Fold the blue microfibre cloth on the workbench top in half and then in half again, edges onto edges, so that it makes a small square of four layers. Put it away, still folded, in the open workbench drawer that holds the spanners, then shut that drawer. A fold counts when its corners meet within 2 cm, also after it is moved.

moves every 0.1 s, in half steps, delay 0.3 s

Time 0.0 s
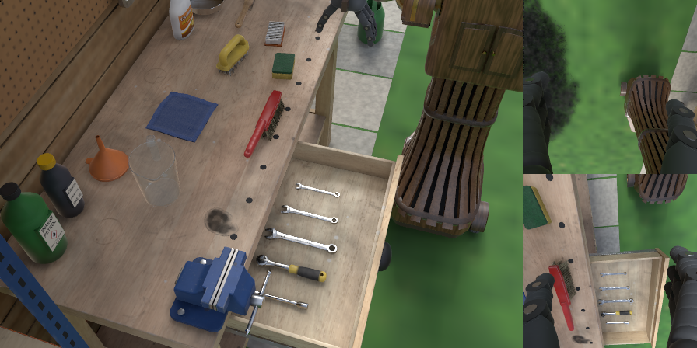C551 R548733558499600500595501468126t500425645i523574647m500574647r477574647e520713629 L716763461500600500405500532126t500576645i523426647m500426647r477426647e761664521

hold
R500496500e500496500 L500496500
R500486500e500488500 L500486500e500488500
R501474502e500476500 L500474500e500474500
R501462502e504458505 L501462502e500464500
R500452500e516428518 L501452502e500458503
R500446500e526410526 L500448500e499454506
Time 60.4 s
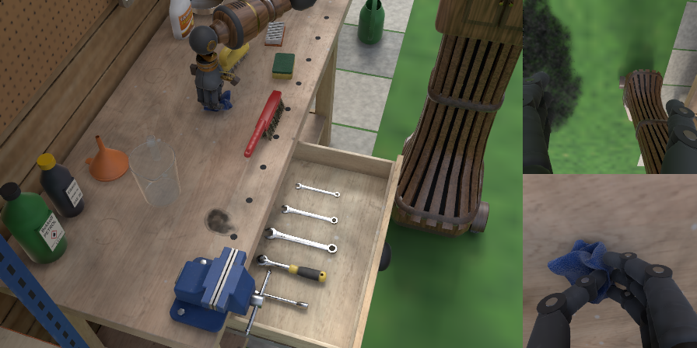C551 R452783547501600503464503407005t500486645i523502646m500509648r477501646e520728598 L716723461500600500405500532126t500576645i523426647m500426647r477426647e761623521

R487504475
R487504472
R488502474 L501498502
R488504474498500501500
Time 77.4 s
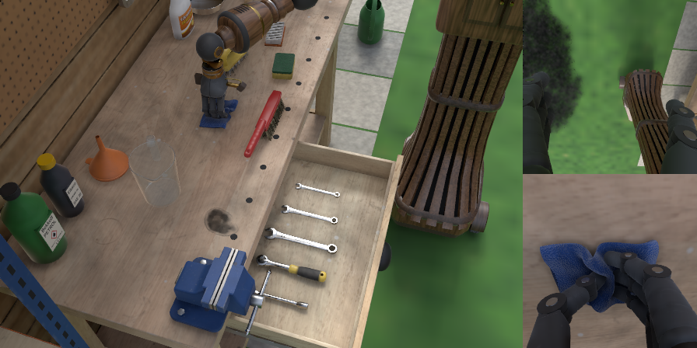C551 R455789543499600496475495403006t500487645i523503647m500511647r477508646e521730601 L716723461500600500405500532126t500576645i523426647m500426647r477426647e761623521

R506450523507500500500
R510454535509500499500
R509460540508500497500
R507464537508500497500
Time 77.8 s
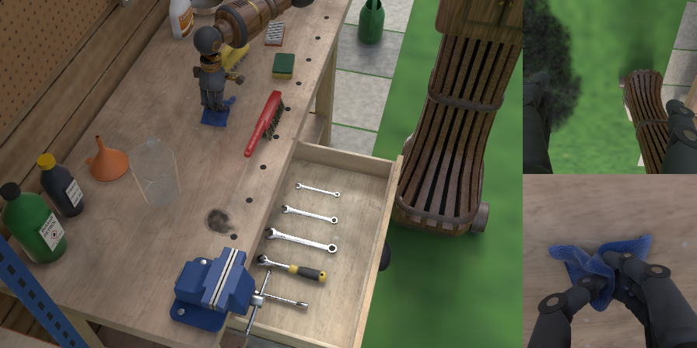C551 R455782545500600500474500403004t500489645i523502646m500510647r477506646e520727601 L716723461500600500405500532126t500576645i523426647m500426647r477426647e761623521

R507470530
R506478523503500498500
R505484516503500498500
hold
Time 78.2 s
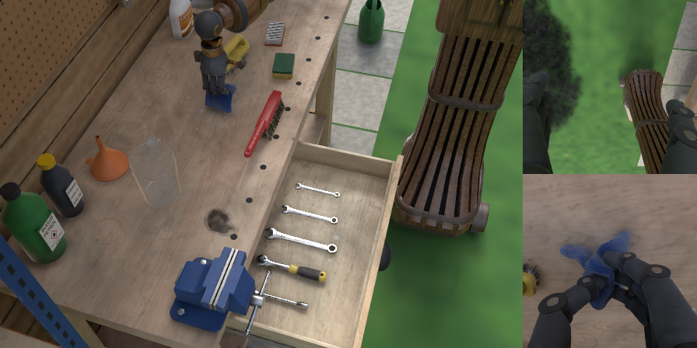C551 R457773553501600506475506403004t500489645i523502646m500510647r477505646e517719609 L716723461500600500405500532126t500576645i523426647m500426647r477426647e761623521

hold
hold
hold
hold
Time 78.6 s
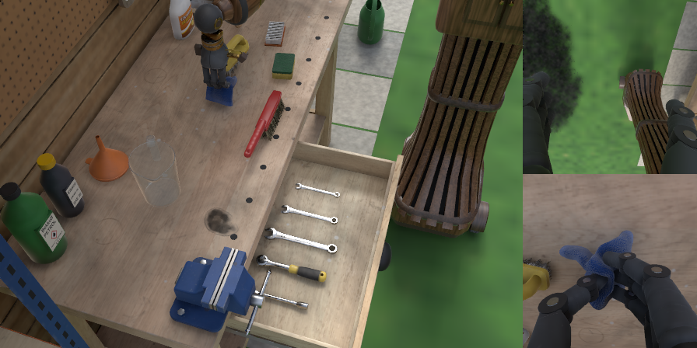C551 R458771555502600508475508404004t500489645i523502646m500510646r477505646e516714612 L716723461500600500405500532126t500576645i523426647m500426647r477426647e761623521

hold
hold
hold
hold
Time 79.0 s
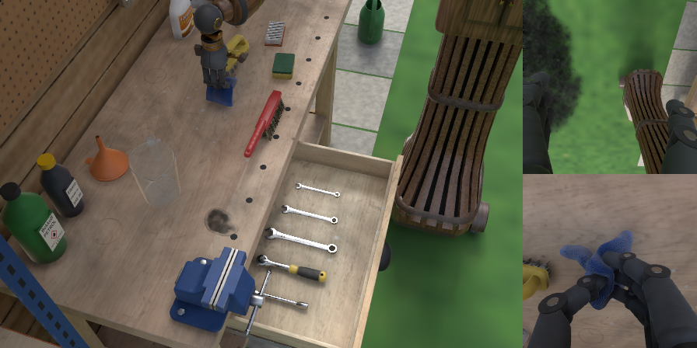C551 R458771555502600508475508404004t500489645i523502646m500510646r477505646e516714612 L716723461500600500405500532126t500576645i523426647m500426647r477426647e761623521

R500502500
R498514487
R494526472
R491532460498500501500
R488534457
R490534455498500501500
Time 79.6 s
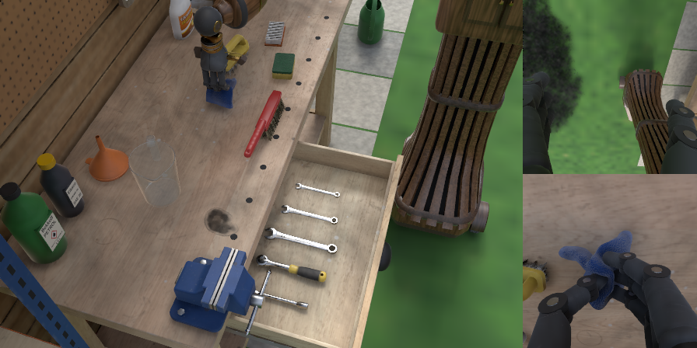C551 R457773554502600508475508404004t500489645i523502646m500510646r477505646e517717610 L716723461500600500405500532126t500576645i523426647m500426647r477426647e761623521

R491532457497500502500
R491530460494498505500
R492528461492498503500
R491520464492500503500
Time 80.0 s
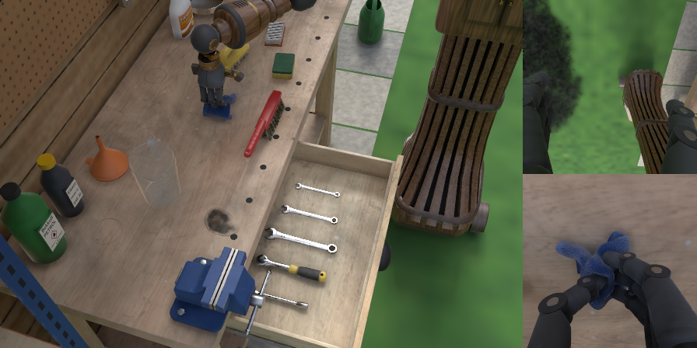C551 R455780544502600506474506404004t500489645i523502646m500510646r477505646e520728596 L716723461500600500405500532126t500576645i523426647m500426647r477426647e761623521

R491514464
R491508467498500501500
R492504469
R496502481498500501500
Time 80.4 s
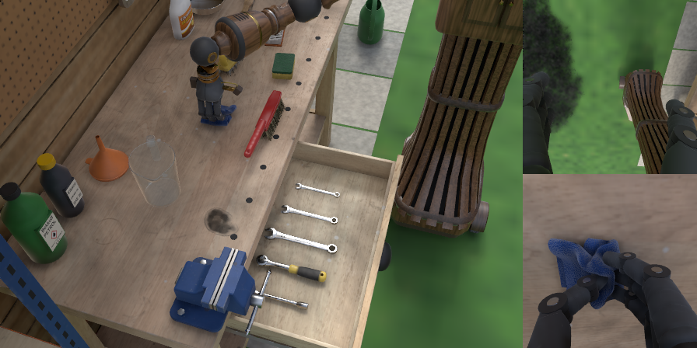C551 R453785537500600501475501403004t500489645i523502646m500510647r477505646e522731587 L716723461500600500405500532126t500576645i523426647m500426647r477426647e761623521

hold
Rm500495499
hold
hold
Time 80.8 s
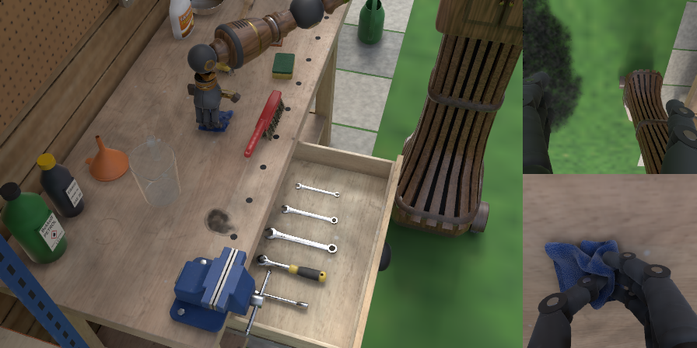C551 R451787531500600500475500403004t500489645i523502646m500510647r477505646e523730578 L716723461500600500405500532126t500576645i523426647m500426647r477426647e761623521

R500500500
R498500494
R494500485
R494500477
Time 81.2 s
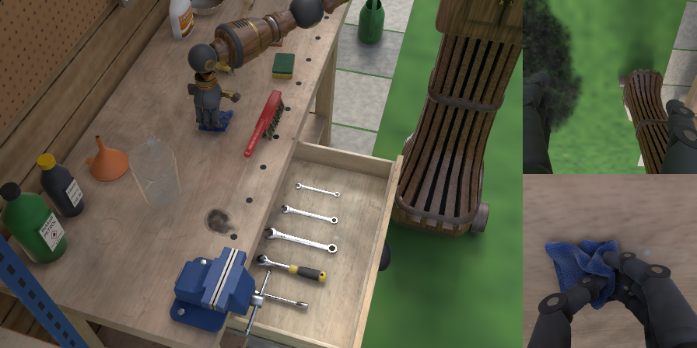C551 R451787531500600500475500403004t500489645i523502646m500510647r477505646e523730579 L716723461500600500405500532126t500576645i523426647m500426647r477426647e761623521

R496502474501500502500
R494502475
R494502475500500503500
R496502481500500503500
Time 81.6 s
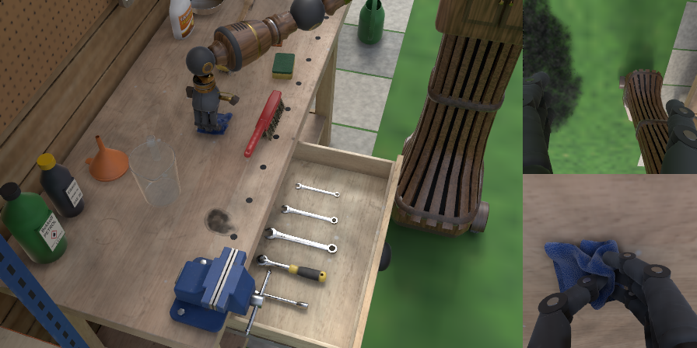C551 R450787528500600500474500403004t500489645i523502646m500510647r477505646e523728574 L716723461500600500405500532126t500576645i523426647m500426647r477426647e761623521

hold
R499500498
hold
hold
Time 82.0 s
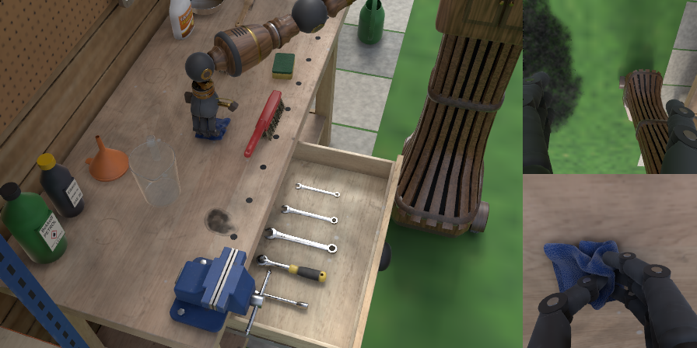C551 R449787523499600500474500403004t500489645i523501646m500510647r477505646e524725567 L716723461500600500405500532126t500576645i523426647m500426647r477426647e761623521

hold
R501480504
R503458510500500497500
R503446518
R506442525499500498500
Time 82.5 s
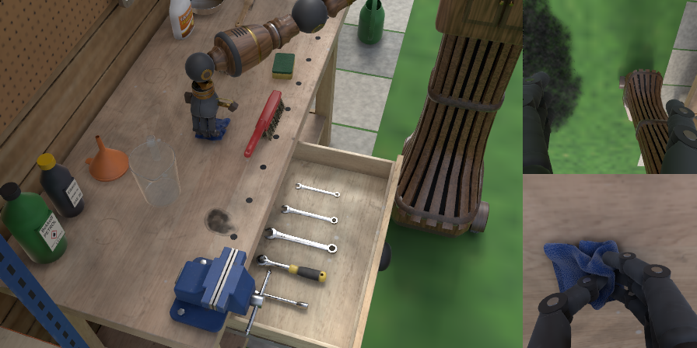C551 R449787523498600500474500403004t500489645i523501646m500510647r477505646e524725566 L716723461500600500405500532126t500576645i523426647m500426647r477426647e761623521

R507442537
R510450547502496499500
R509470560503488498500
R507490571503480498500
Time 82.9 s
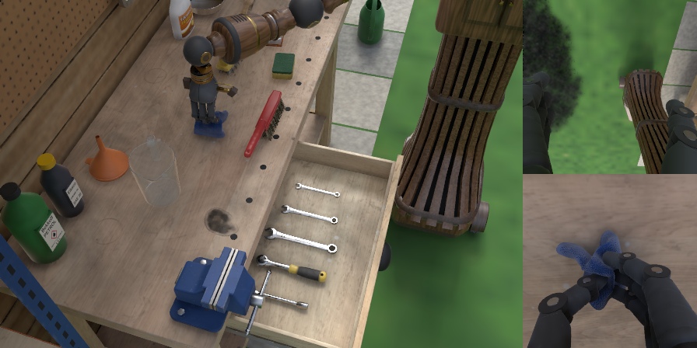C551 R450777526499600500475500403004t500489645i523502646m500510647r477505646e522725573 L716723461500600500405500532126t500576645i523426647m500426647r477426647e761623521

R506500577503476498500
R508502576504478499500
R509502570504480499500
R507500561503482498500
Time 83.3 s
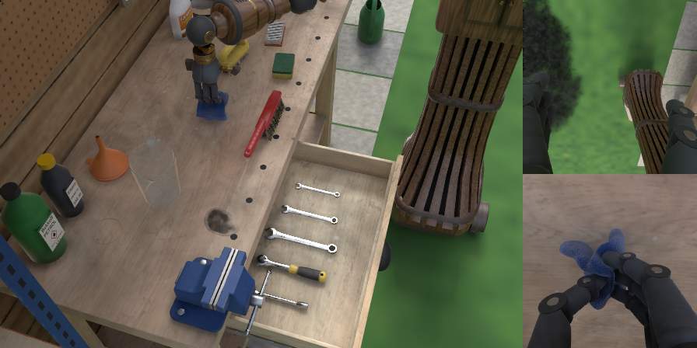C551 R452770541500600502485502401004t500489645i523502646m500510647r477505646e519725590 L716723461500600500405500532126t500576645i523426647m500426647r477426647e761623521

R505500548502486499500
R504500536502490499500
R502500520502494499500
hold
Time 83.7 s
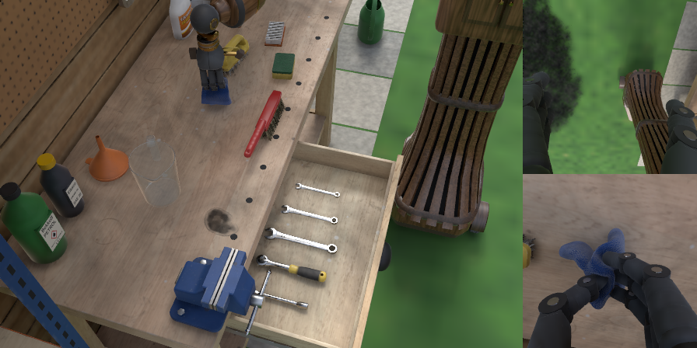C551 R454770555499600505500505400004t500489645i523501646m500510647r477505646e517717609 L716723461500600500405500532126t500576645i523426647m500426647r477426647e761623521

hold
hold
hold
hold
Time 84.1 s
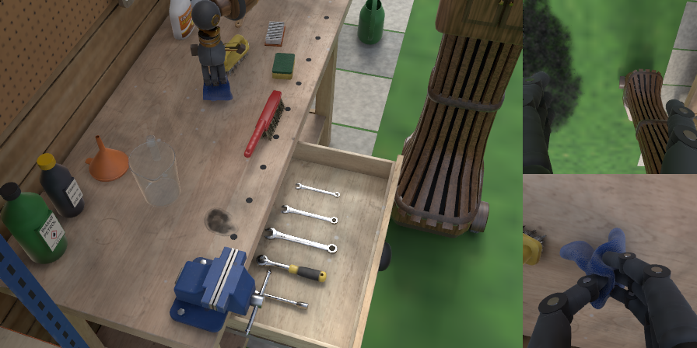C551 R454770558499600506504506400004t500489645i523501646m500510647r477505646e516710615 L716723461500600500405500532126t500576645i523426647m500426647r477426647e761623521

hold
hold
hold
hold
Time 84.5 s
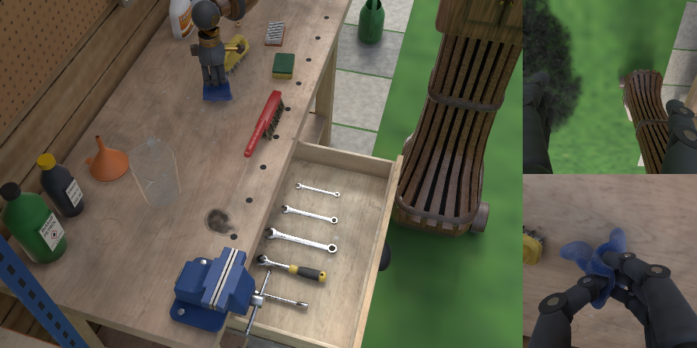C551 R454770558500600506504506400004t500489645i523501646m500510647r477505646e516710614 L716723461500600500405500532126t500576645i523426647m500426647r477426647e761623521

hold
hold
R501516492503500500500
R502534482506500501500
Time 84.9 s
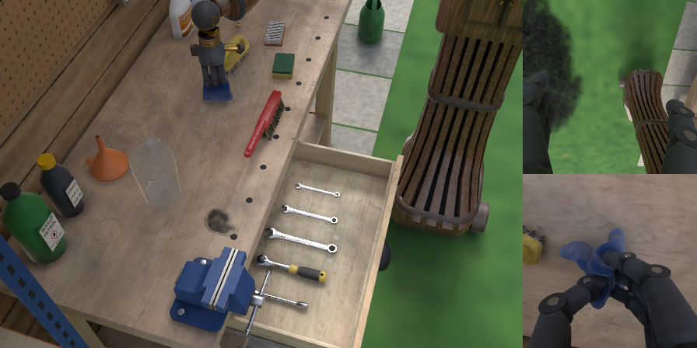C551 R454770558500600506504506400004t500489645i523501646m500510647r477505646e516710614 L716723461500600500405500532126t500576645i523426647m500426647r477426647e761623521

R503536466507500500500
R503528456507500500500
R504522450507498500500
R505516449508498501500
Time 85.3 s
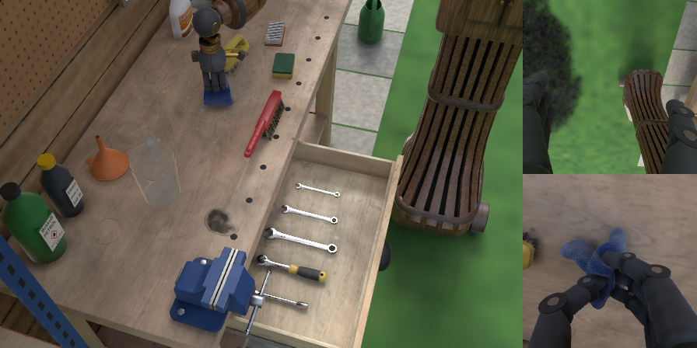C551 R454775556500600509504509400004t500489645i523501646m500510647r477505646e517717611 L716723461500600500405500532126t500576645i523426647m500426647r477426647e761623521

R504514448507500503500
R502514449507500503500
R502514452508500501500
R503512453508500501500
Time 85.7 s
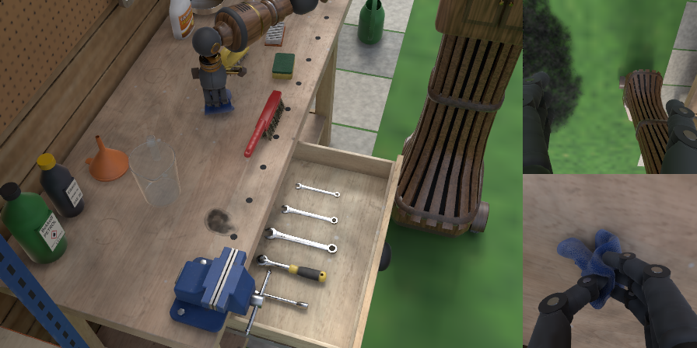C551 R455780545500599514504514401004t500489645i523501646m500510647r477505646e520729594 L716723461500600500405500532126t500576645i523426647m500426647r477426647e761623521

R503510460508498501500
R504508468507498503500
R502504482
hold
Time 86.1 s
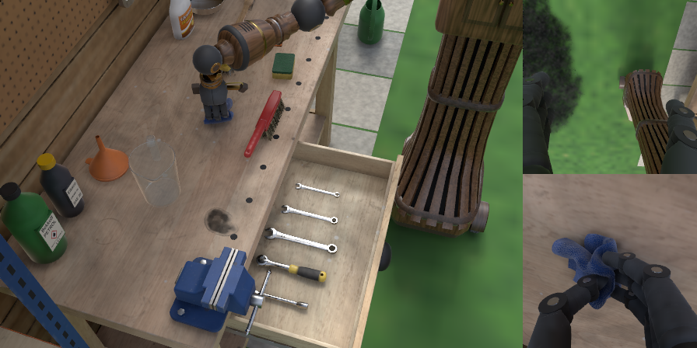C551 R455783535500598520504520402004t500489645i523501646m500510647r477505646e523731577 L716723461500600500405500532126t500576645i523426647m500426647r477426647e761623521

hold
hold
hold
hold
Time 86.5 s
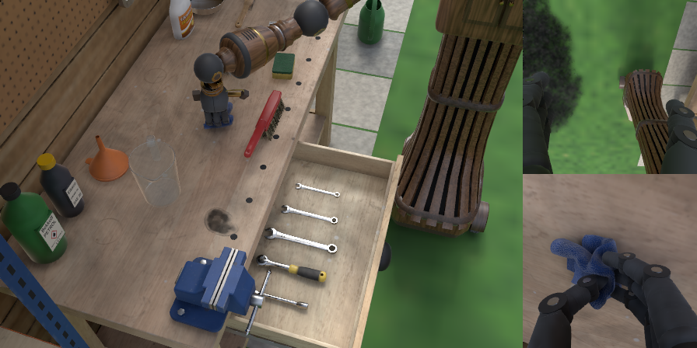C551 R456784532499598522504522402004t500489645i523501646m500510647r477505646e525730570 L716723461500600500405500532126t500576645i523426647m500426647r477426647e761623521

R502504489
R501510477
R502510472
R503510473
R502508476
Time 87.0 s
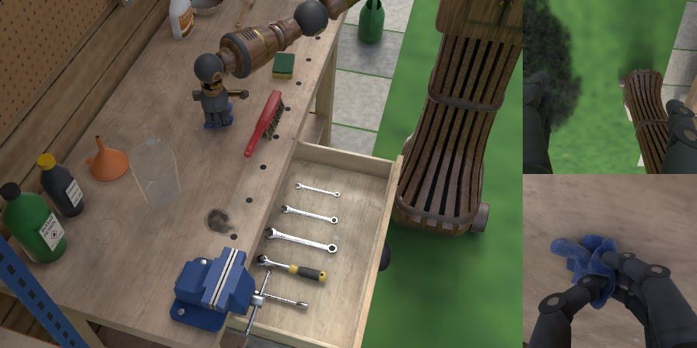C551 R456784531499598522504522402004t500489645i523501646m500510647r477505646e525730569 L716723461500600500405500532126t500576645i523426647m500426647r477426647e761623521

R502508476500500503500
R501508477
R502508479
R502504486
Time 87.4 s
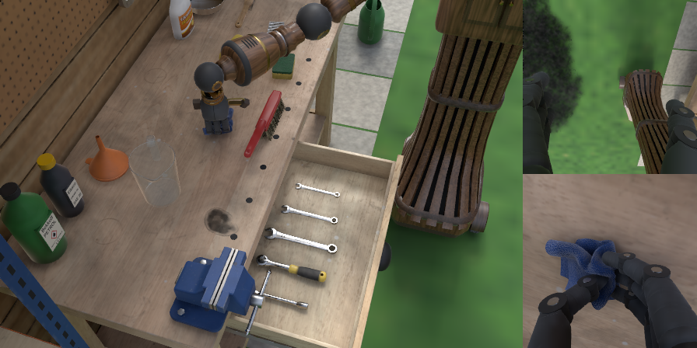C551 R456786525499598522504522402004t500489645i523501646m500510647r477505646e527727562 L716723461500600500405500532126t500576645i523426647m500426647r477426647e761623521

hold
hold
R498500501
hold
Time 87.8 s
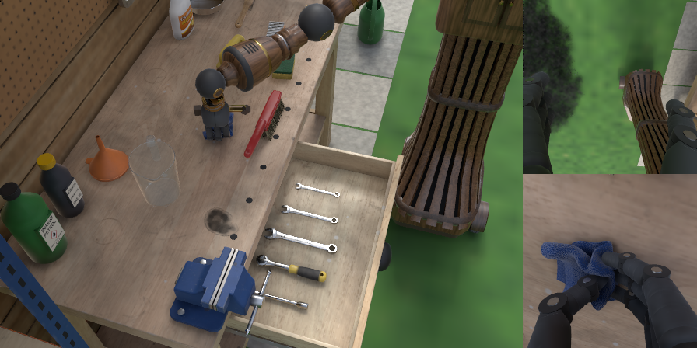C551 R456788521498598522504522402004t500489645i523501646m500510647r477505646e528725557 L716723461500600500405500532126t500576645i523426647m500426647r477426647e761623521

hold
R500500497494500499500
R499500496489500498500
R499502496485500496500
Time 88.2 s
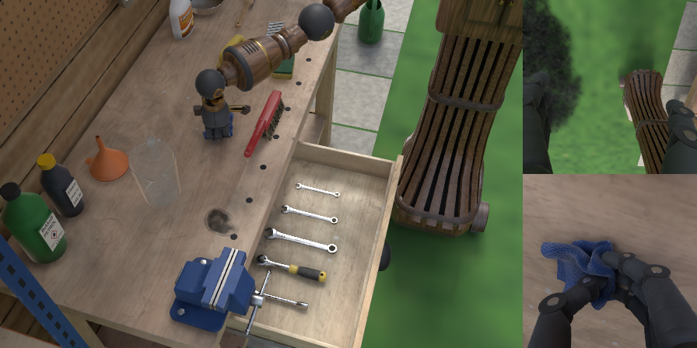C551 R456788521498598522504522402004t500489645i523501646m500510647r477505646e528724557 L716723461500600500405500532126t500576645i523426647m500426647r477426647e761623521

R499502496480500497500
R501502494479500498500
R500502493482500498500
R501502492487500499500
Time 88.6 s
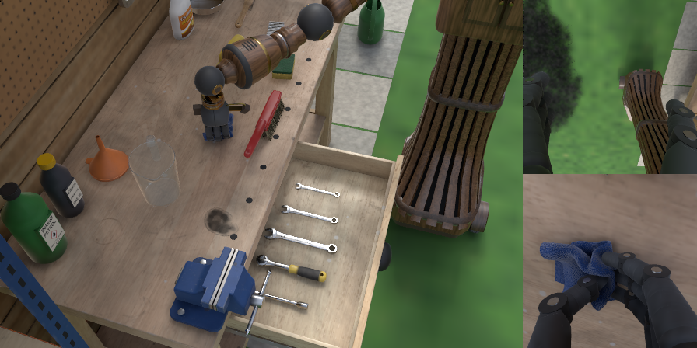C551 R456788520499599515504515401004t500489645i523501646m500510647r477505646e527726560 L716723461500600500405500532126t500576645i523426647m500426647r477426647e761623521

R501502492492500499500
R499502496494500499500
R499504498
hold
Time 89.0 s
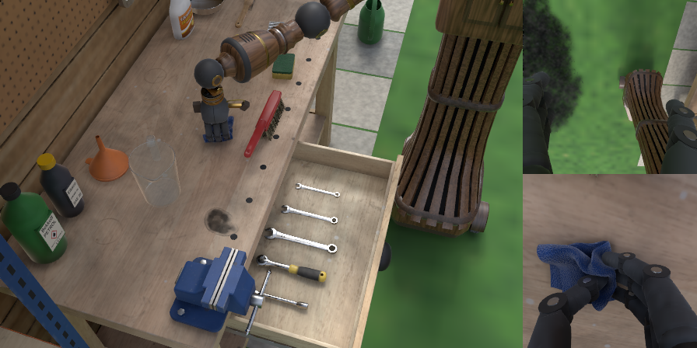C551 R456788519500600503504503400004t500489644i523501646m500510647r477505646e526730567 L716723461500600500405500532126t500576645i523426647m500426647r477426647e761623521

hold
R500482503
R499462508
R498448518
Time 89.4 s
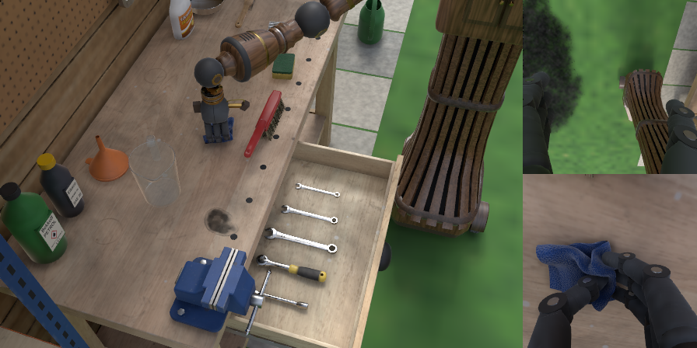C551 R456788518500600500504500400004t500489644i523501646m500510647r477505646e526730568 L716723461500600500405500532126t500576645i523426647m500426647r477426647e761623521

R499442526
R499444533
R498456538
R497482544
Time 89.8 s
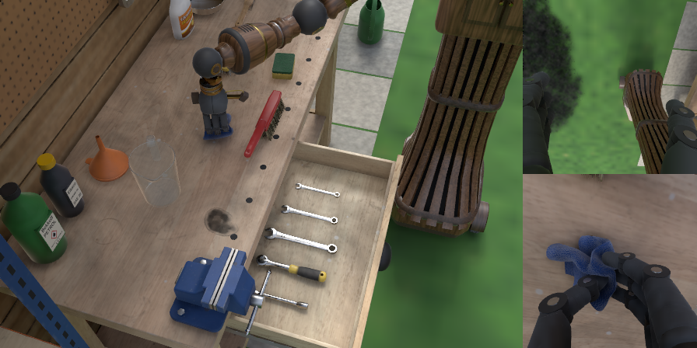C551 R456779520500600500504500400003t500489644i523501646m500510647r477505646e524730571 L716723461500600500405500532126t500576645i523426647m500426647r477426647e761623521

R496506550
R496518552
R496520552
R499520553
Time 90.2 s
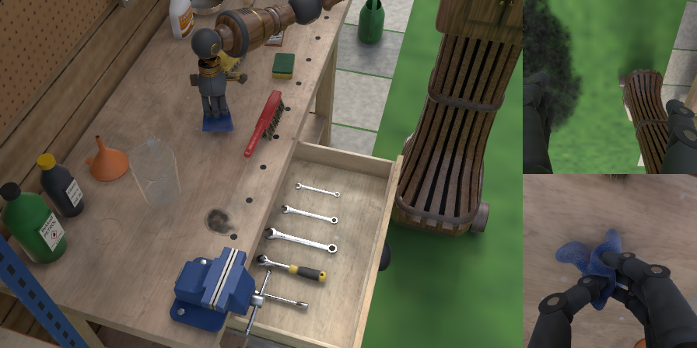C551 R456773529500600500505500400003t500489644i523501646m500510647r477505646e521728581 L716723461500600500405500532126t500576645i523426647m500426647r477426647e761623521

R499518553500502500500
R498516548
R498516546
R498516541
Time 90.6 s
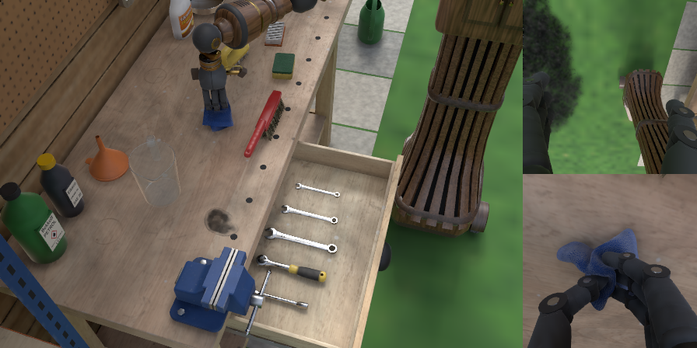C551 R455777540500600500505500400003t500489644i523501646m500510647r477505646e520728595 L716723461500600500405500532126t500576645i523426647m500426647r477426647e761623521

R499518536
R499522526
R500526517
R499526508
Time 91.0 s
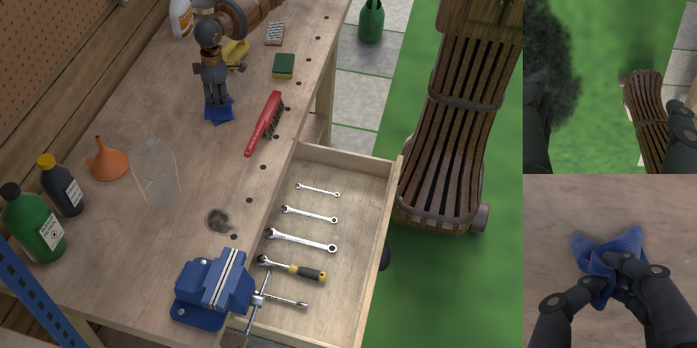C551 R455781549499600500504500400003t500489644i523501646m500510647r477505646e519724606 L716723461500600500405500532126t500576645i523426647m500426647r477426647e761623521

R500524500
R500514497
R502506499
hold
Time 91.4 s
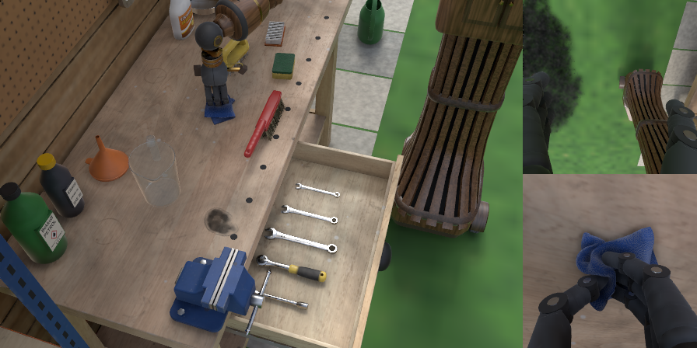C551 R455786552500600500504500400003t500489644i523501646m500510647r477505646e519723609 L716723461500600500405500532126t500576645i523426647m500426647r477426647e761623521

hold
R500484497
R500466493
R501456487
R503452483
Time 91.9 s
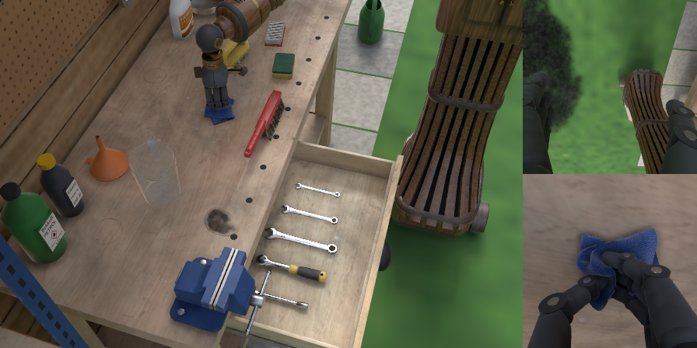C551 R455787552499600500504500400003t500489644i523501646m500510647r477505645e519724608 L716723461500600500405500532126t500576645i523426647m500426647r477426647e761623521

R502454479
R500460476
R501468477
R502474482
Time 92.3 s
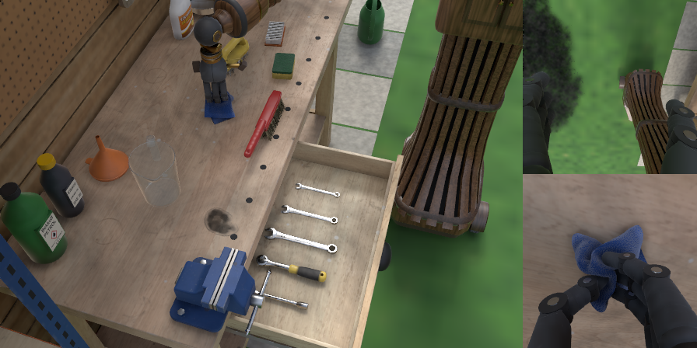C551 R455779549500600500504500400003t500489644i523501646m500510647r477505645e518722608 L716723461500600500405500532126t500576645i523426647m500426647r477426647e761623521

R502486489
hold
hold
hold
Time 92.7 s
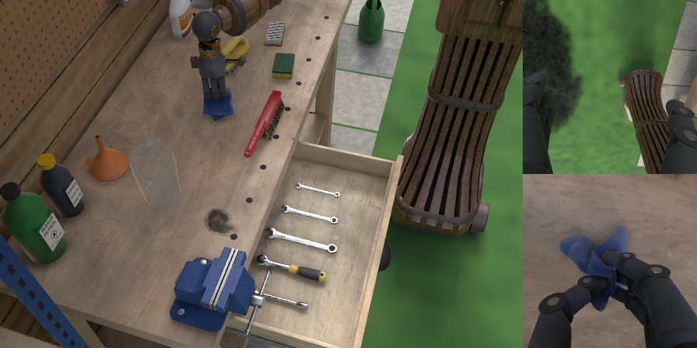C551 R455771545500600500504500400003t500489644i523501646m500510647r477505645e518722603 L716723461500600500405500532126t500576645i523426647m500426647r477426647e761623521

hold
hold
hold
hold
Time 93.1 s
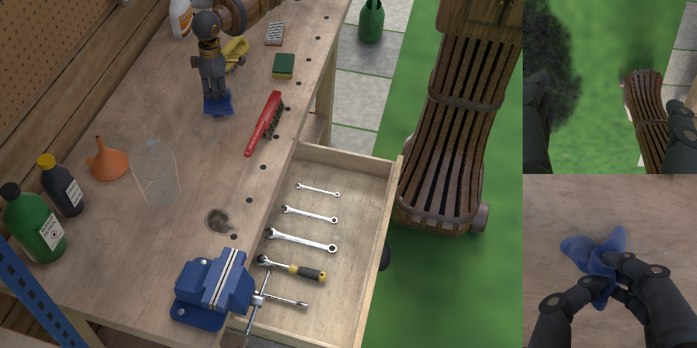C551 R455771544500600500504500400003t500489644i523501646m500510647r477505645e518723602 L716723461500600500405500532126t500576645i523426647m500426647r477426647e761623521

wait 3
R499498498507500500500
R500498493514500499500
R502500489518498502500
R502500489520498503500
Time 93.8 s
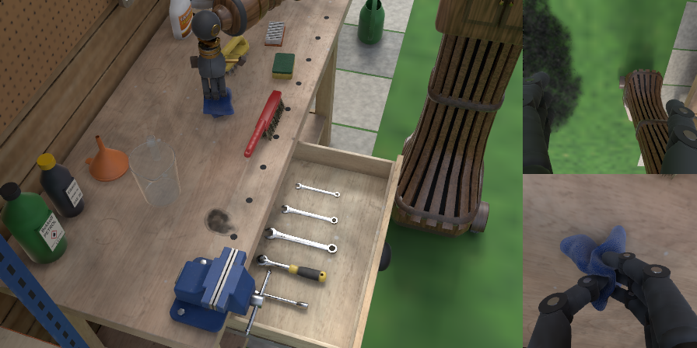C551 R455771545500600501504501400003t500489644i523501646m500510647r477505645e518722602 L716723461500600500405500532126t500576645i523426647m500426647r477426647e761623521

R501498492518500502500
R501496492518500502500
R501498492518500502500
R503498490518500502500
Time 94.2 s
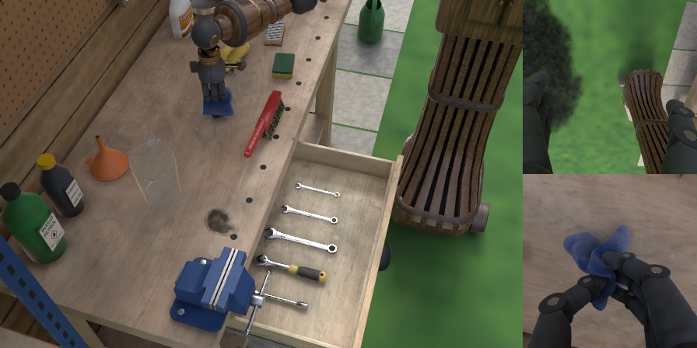C551 R455771543499599514504514401003t500489644i523501646m500510647r477505645e519727591 L716723461500600500405500532126t500576645i523426647m500426647r477426647e761623521

R503498490520500503500
R501502494518498502500
R500512507513498501500
R498520521507500500500
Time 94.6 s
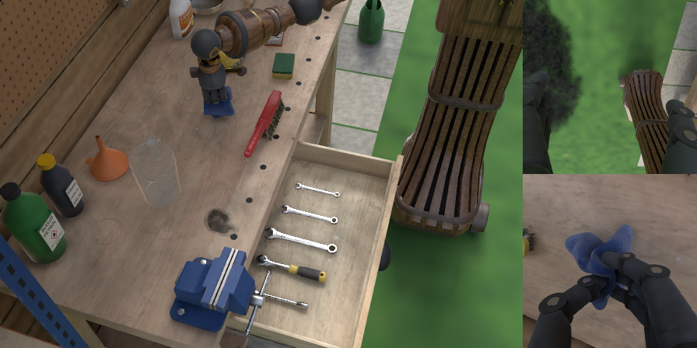C551 R455770542499597525504525403003t500489644i523501646m500510647r477505645e521728580 L716723461500600500405500532126t500576645i523426647m500426647r477426647e761623521

R498524531
R497528537
R498526538
R500524537
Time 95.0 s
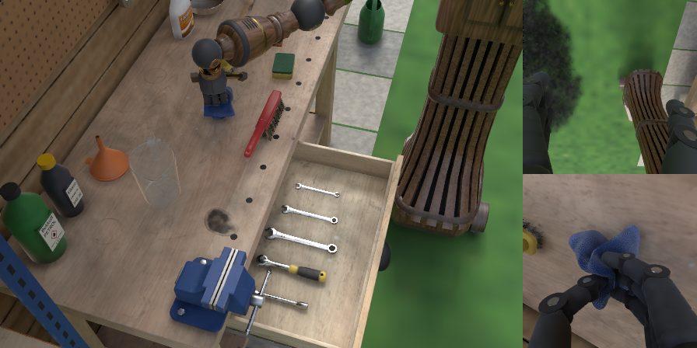C551 R455773544498594535504535406003t500489645i523501646m500510647r477505645e523729575 L716723461500600500405500532126t500576645i523426647m500426647r477426647e761623521

R500520534
R501518529
R500510517
R499504506
